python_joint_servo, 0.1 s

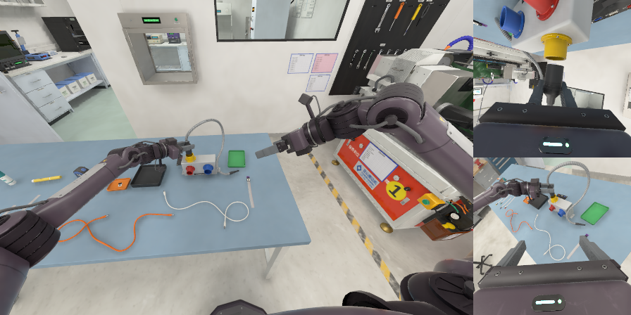R joints 48 77 -22 123 -66 15 -73, 489 -200 331, 45 62 -64, 61 -74 -28, 110. L joints 69 30 -76 54 -22 22 62, 771 74 178, 57 -75 -34, 80 61 0, 31. Torso joints 773. Camera 138 -19 641, 72 -16 -67, -21 -98 0
right.servo_j([0.830, 1.340, -0.393, 2.141, -1.158, 0.260, -1.281])
right.gripper.move(0.110)
left.servo_j([1.210, 0.518, -1.325, 0.942, -0.389, 0.387, 1.077])
left.gripper.move(0.031)
torso.move(0.773)

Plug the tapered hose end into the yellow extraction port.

left.servo_j([1.191, 0.518, -1.316, 0.937, -0.372, 0.401, 1.074])
left.gripper.move(0.000)
